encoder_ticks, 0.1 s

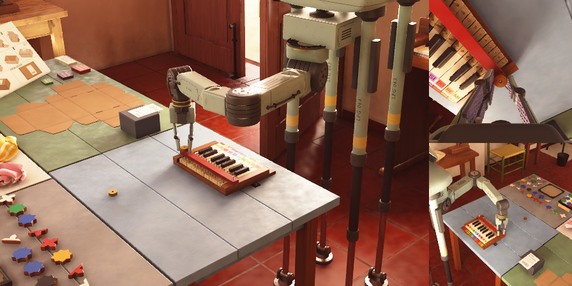R joints -12 93 92 123 89 87 27, 493 -308 63, 0 0 -100, 68 -73 0, 26. Torso joints 596. Base. Camera 1759 1063 999, -64 -62 -45, -68 73 -3
1910,3105,3100,3445,3062,3032,2351,26,596,0,0,2048

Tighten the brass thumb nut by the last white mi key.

1912,3106,3101,3444,3060,3032,2686,0,596,0,0,2048
